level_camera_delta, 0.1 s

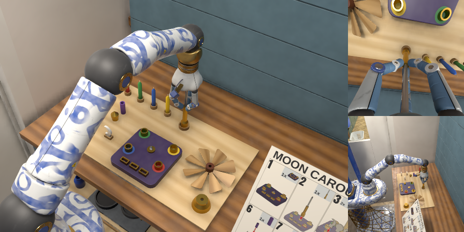R 61 804 826, 0 100 -1, -56 1 83, 11, tips 0 -14 146, 11 7 147, -11 7 146. Camera 921, 2 72 69, 100 -3 0

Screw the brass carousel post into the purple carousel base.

R499475499501497500489t500511495i487492492m513492492
